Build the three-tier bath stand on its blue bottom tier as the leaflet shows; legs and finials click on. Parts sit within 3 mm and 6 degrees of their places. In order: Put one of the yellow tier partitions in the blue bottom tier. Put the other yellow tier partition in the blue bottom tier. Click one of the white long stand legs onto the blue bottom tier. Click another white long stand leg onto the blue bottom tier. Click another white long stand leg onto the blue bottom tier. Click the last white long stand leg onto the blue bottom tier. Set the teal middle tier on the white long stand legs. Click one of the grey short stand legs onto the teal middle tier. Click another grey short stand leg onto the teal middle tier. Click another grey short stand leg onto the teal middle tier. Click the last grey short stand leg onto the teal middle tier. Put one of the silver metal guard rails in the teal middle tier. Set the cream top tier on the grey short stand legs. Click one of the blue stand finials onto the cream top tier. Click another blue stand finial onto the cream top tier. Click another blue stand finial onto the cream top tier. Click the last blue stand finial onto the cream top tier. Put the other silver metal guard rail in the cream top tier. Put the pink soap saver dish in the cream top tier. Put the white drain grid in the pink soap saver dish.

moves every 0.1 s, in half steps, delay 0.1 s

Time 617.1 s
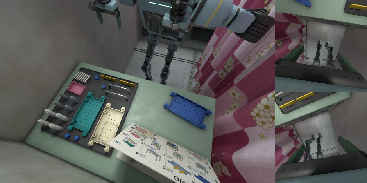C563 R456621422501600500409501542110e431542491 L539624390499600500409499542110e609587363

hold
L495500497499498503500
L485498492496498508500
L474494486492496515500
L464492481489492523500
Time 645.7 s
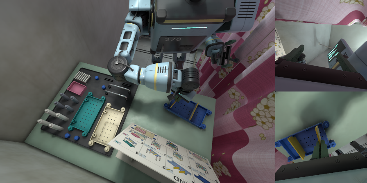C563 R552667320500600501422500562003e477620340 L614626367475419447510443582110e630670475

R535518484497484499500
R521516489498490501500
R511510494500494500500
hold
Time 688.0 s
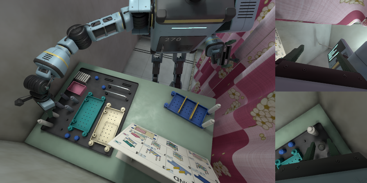C563 R372668301473591468423499563040e419615390 L614626367475419447510443582110e630670475

R502518499
hold
hold
hold
R498500501500500500460
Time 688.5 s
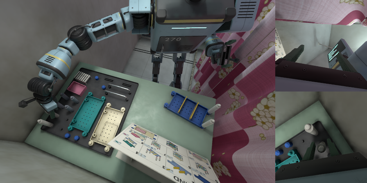C563 R373670301473591467423500563040e419616390 L614626367475419447510443582110e630670475

hold
R500500500
hold
hold
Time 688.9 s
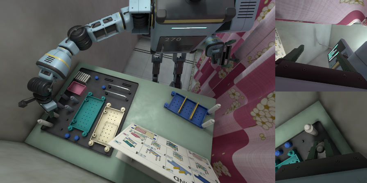C563 R373670301473591467423500563021e419616390 L614626367475419447510443582110e630670475

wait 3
R502486499
R504470501
R515454501
R528442503
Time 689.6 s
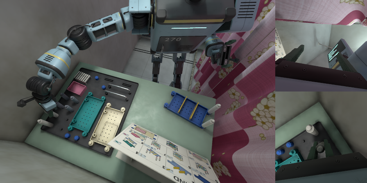C563 R373666301473591467423500563020e418614391 L614626367475419447510443582110e630670475

R550432504
R571430505499498498500
R585438507
R593452507
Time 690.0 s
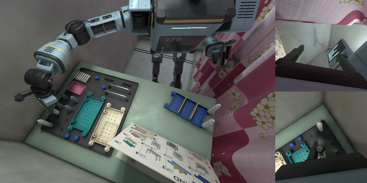C563 R386651302473590467422500563020e416610397 L614626367475419447510443582110e630670475

R602474508
R608494508501498497500
R609506510e497492505
R611510509501498497500e500492500
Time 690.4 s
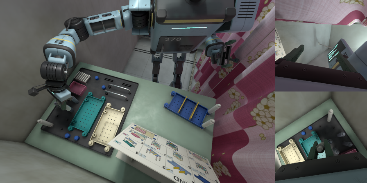C563 R407646305473590466422500562021e416609400 L614626367475419447510443582110e630670475

R611510511e503502491
R611512509502496499500e506506479
R611512509
R611510509
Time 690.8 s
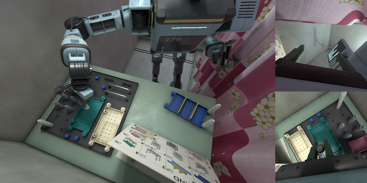C563 R431648307474591467420499561020e417610396 L614626367475419447510443582110e630670475

R611508509499498498500
R609508510
R609508510
R611510509500498500500
